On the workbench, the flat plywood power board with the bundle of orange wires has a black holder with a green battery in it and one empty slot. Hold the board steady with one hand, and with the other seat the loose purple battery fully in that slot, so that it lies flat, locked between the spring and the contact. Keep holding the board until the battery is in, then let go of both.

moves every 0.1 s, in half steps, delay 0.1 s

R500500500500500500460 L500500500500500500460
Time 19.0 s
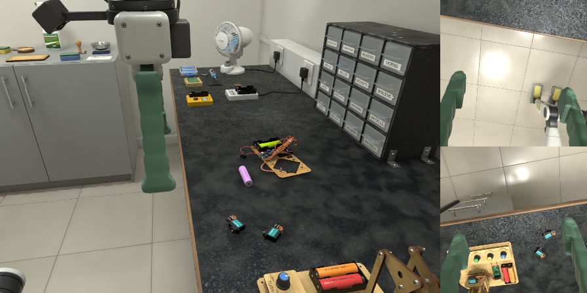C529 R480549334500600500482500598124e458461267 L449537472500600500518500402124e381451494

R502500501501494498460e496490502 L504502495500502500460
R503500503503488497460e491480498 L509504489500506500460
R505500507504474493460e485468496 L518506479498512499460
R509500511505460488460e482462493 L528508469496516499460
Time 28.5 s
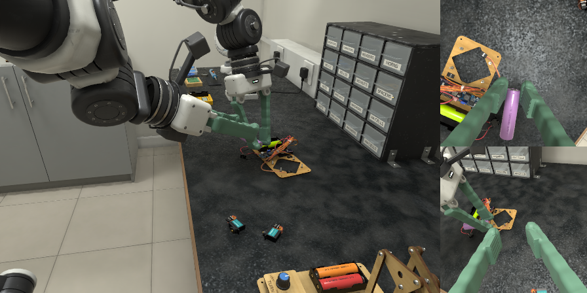C529 R513560378569547555563500422034e465490265 L525582412525595481428505431017e436493449

R544554566 L534482568497432487500
R544554566 L534490568494434485500
R544554563e509540565 L534500568492434485500
R545556561 L535506571489434483500
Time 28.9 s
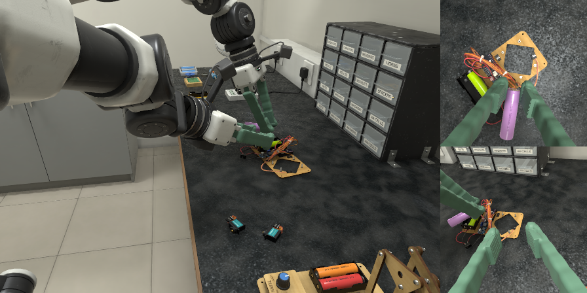C529 R522572392569547555563500422034e468500279 L532580427540591493471506405017e433496457

R542558562 L535514571485436480500e486524538
R541560557 L536518569484440479500
R536556551 L532516561485446480500
R529550540 L526514553487454481500
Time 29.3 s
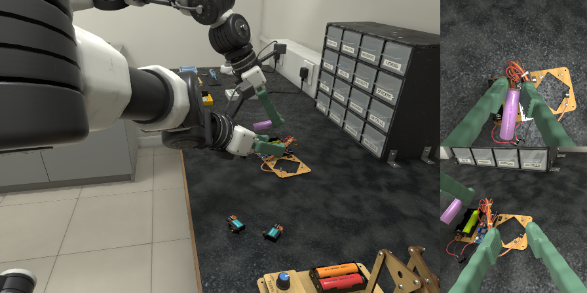C529 R531584405569547555563500422034e467511293 L540583442553584505515496401017e431502464

R520536529 L519510537490466484500
R513522519 L512506526493478489500
R505510509 L507502511
hold
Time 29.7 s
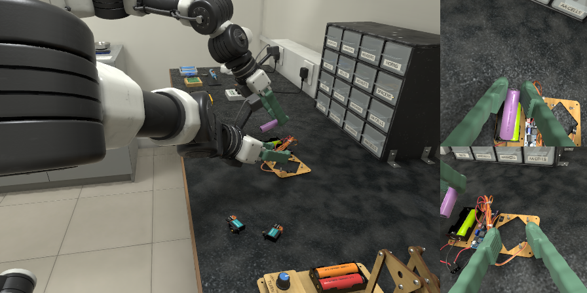C529 R534590409569547555563500422034e466516299 L543585448559580510532488406017e430506466

L498500499500500500500
hold
L500502500
R506506502 L502510501
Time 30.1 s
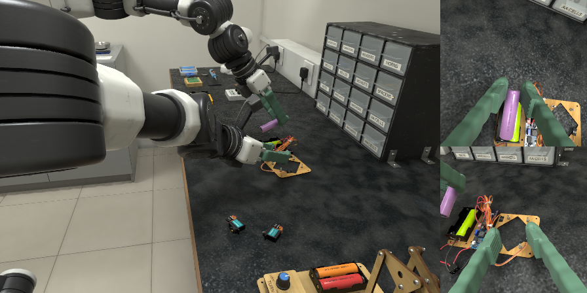C529 R534590409569547556563500422034e466516299 L543585448559580510532488406017e430506466

R510514506 L503520500
R514526509 L504530501
R517534511 L504536501498500499500
R514536509 L503534500
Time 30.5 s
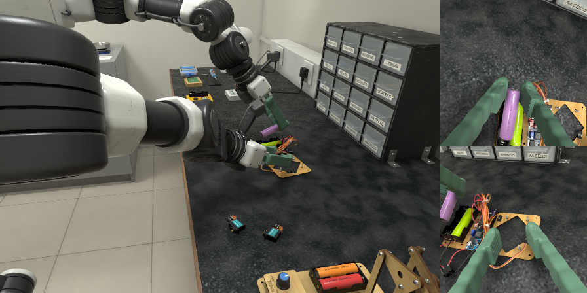C529 R538596411569547555563500422034e465521302 L543592448559580510532488406017e431510466

R508532506 L498528499e505510497
R503526503498500499500 L498518499
R501522498 L497512497499500502500
R498522499 L497508497
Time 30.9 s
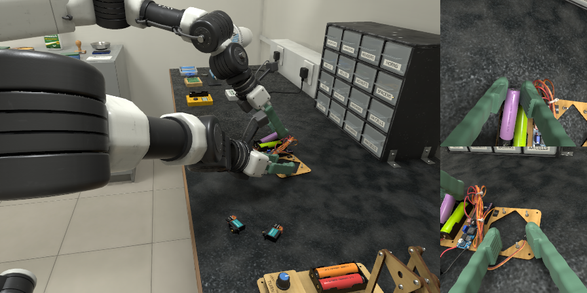C529 R538600412569546555563500422034e464525305 L543595448559580509532487406017e431512466

R500524497499500502500 L495506496
L491504495
R498524499 L488502495499500502500
L490504497499500504500
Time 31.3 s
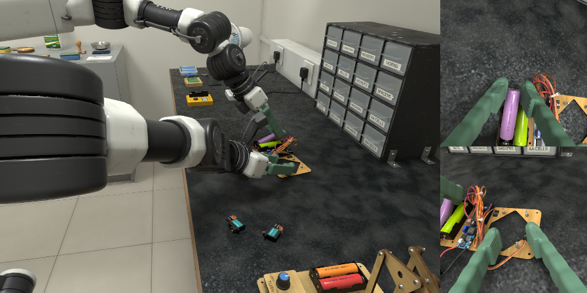C529 R538600412569546556563500422034e464525304 L541595447559580509532487406017e430512467

L493506496498500506500
L497508497497500510500
L498510499495500512500
L498510499495500512500
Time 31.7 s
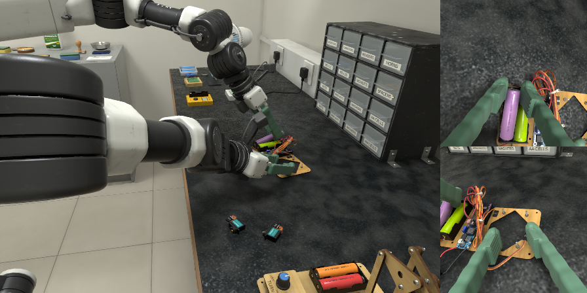C529 R538600412569546556563500422034e464525304 L540596447554583508533487406017e431512465

L500510500495500512500
L500510500497500510500
L501510498498500509500
hold
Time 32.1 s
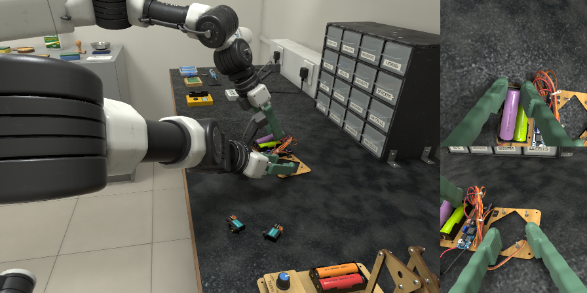C529 R538600412569546556563500422034e464525304 L540596447549587505534487407017e433512461

L498510499500500503515
L498508499500500503509
hold
hold
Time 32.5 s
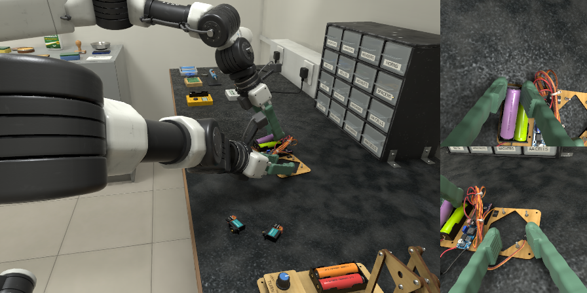C529 R538600412569546556563500422034e464525304 L540596447549587506534487407025e433512461

hold
L505504497504500501500
L507496498510500501500
L511488499513498500500
